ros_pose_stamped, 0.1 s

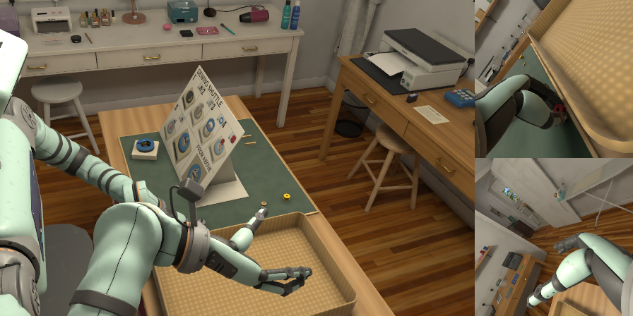R 413 -354 525, 93 34 -13, 27 -88 -38, 81, tips 13 -10 103, 18 89 104, 3 90 105. L 385 115 25, 0 0 -100, -100 -3 0, 14, tips 13 -26 104, 18 -53 105, 3 -53 105. Base. Camera 179 -686 979, 33 71 -62, 93 -36 8
right_pose: {position: {x: 0.4129, y: -0.3543, z: 0.5246}, orientation: {x: -0.752, y: 0.016, z: -0.613, w: 0.242}}
right_gripper: {position: 0.0806}
right_thumb: {thumb_x: 0.0126, thumb_y: -0.0103, thumb_z: 0.1033}
right_index: {index_x: 0.0178, index_y: 0.0890, index_z: 0.1043}
right_middle: {middle_x: 0.0034, middle_y: 0.0896, middle_z: 0.1053}
left_pose: {position: {x: 0.3852, y: 0.1154, z: 0.0252}, orientation: {x: -0.716, y: 0.698, z: 0.001, w: 0.001}}
left_gripper: {position: 0.0144}
left_thumb: {thumb_x: 0.0126, thumb_y: -0.0260, thumb_z: 0.1044}
left_index: {index_x: 0.0183, index_y: -0.0525, index_z: 0.1055}
left_middle: {middle_x: 0.0031, middle_y: -0.0533, middle_z: 0.1051}
base: {forward: 0.0000, left: 0.0000, turn_left: 0.000}

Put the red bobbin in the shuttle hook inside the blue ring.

right_pose: {position: {x: 0.4126, y: -0.3542, z: 0.5249}, orientation: {x: -0.752, y: 0.016, z: -0.613, w: 0.242}}
left_pose: {position: {x: 0.3852, y: 0.1154, z: 0.0253}, orientation: {x: -0.716, y: 0.698, z: 0.000, w: 0.001}}
left_gripper: {position: 0.0004}
left_thumb: {thumb_x: 0.0128, thumb_y: -0.0314, thumb_z: 0.1027}
left_index: {index_x: 0.0173, index_y: -0.0468, index_z: 0.1035}
left_middle: {middle_x: 0.0032, middle_y: -0.0509, middle_z: 0.1045}
base: {forward: 0.0001, left: -0.0001, turn_left: 0.000}
